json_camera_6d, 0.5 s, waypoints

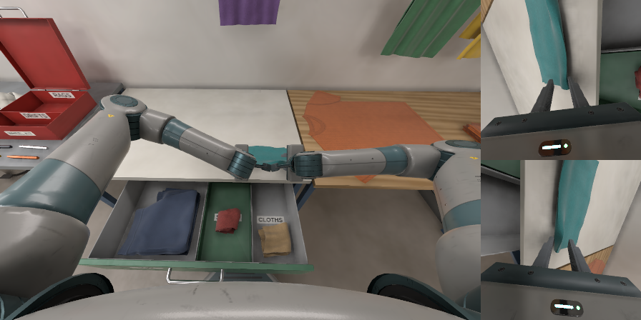R 195 6 729, 0 -3 100, 0 -100 -3, 37. L 4 5 730, 0 -3 100, -1 100 3, 37. Base. Head 0 51. Camera 794, 0 -62 -78
{"right": {"position": [0.195, 0.006, 0.729], "rotation": [-1.000, 0.001, 0.003, -0.001, -0.999, -0.033], "gripper": 0.037}, "left": {"position": [0.004, 0.005, 0.730], "rotation": [1.000, 0.006, -0.001, -0.006, 0.999, 0.032], "gripper": 0.037}, "base": [0.000, 0.000, 0.000], "head": [0.001, 0.898]}

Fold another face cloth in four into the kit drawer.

{"right": {"position": [0.199, 0.013, 0.698], "rotation": [-1.000, 0.000, 0.001, 0.000, -0.982, 0.190], "gripper": 0.053}, "left": {"position": [0.000, 0.012, 0.698], "rotation": [1.000, 0.000, 0.004, 0.000, 0.982, -0.187], "gripper": 0.053}, "base": [0.000, 0.000, 0.000], "head": [0.001, 0.898]}
